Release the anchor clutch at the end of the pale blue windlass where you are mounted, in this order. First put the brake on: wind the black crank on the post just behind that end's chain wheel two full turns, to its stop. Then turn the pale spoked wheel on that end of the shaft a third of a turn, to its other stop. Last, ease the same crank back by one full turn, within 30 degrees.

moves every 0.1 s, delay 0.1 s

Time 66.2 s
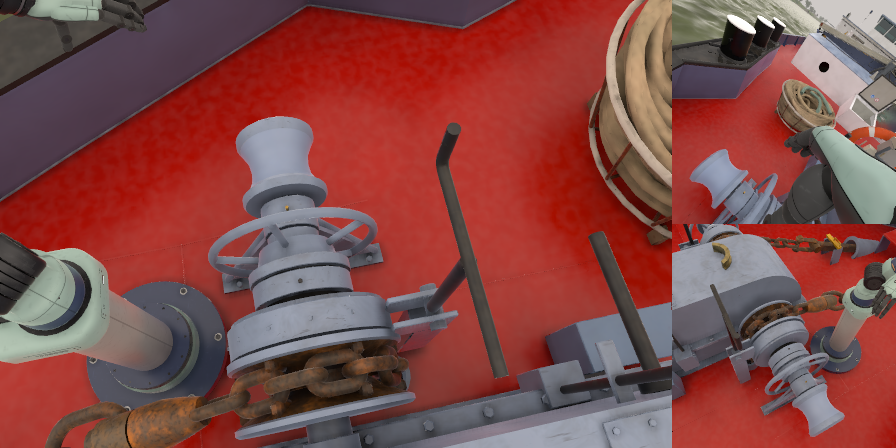C570 R402666392503599510588493548096t515488623i521606624m504606625r487607622l472604602e295648334

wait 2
R502498498
R505495496501499499500
R509492493501499498500e506493492
R513489490501498497500e508490487
R517486486501498496500e511487484
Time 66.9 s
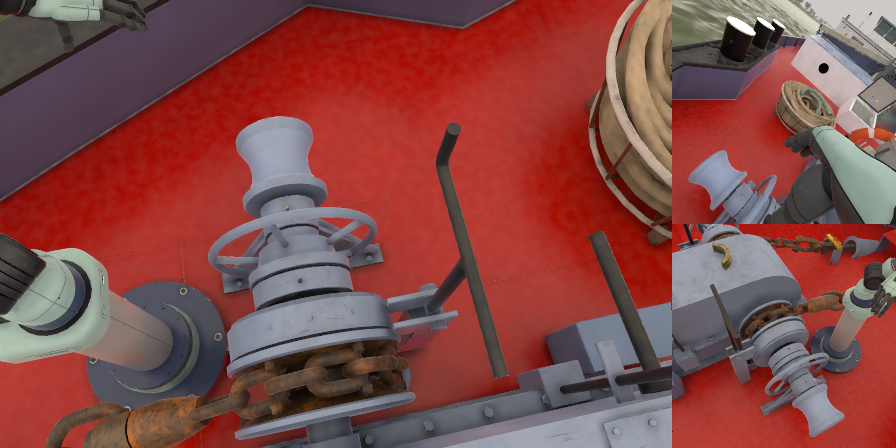C570 R403664390504599511587492548096t515488623i521606624m504606625r487607622l472604602e296647333

R522483483502498496500e514485482
R527482479502498495500e518484479
R533482476502498494500e522482477
R540483472501498493500e526481474
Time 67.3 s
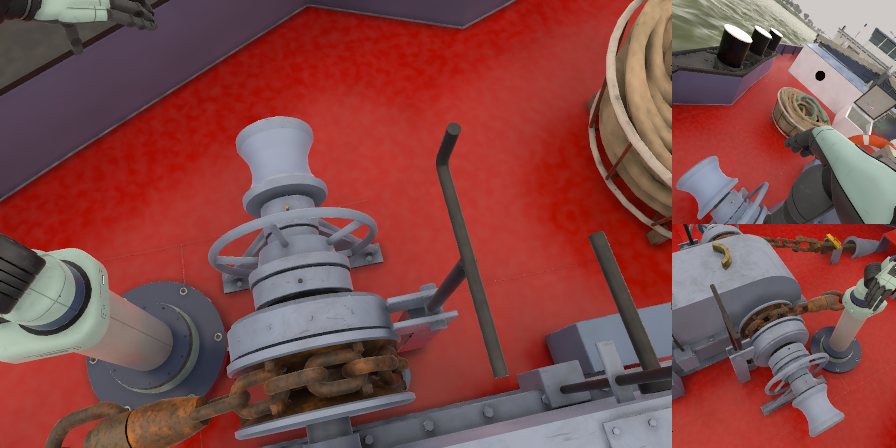C570 R411659385508599513586487550096t515488623i521606624m504606625r487607622l472604602e301643327

R547485468501499493500e531480473
R554488464501500493500e536480472
R561492461500501493500e540481472
R569498457500503492500e545482472
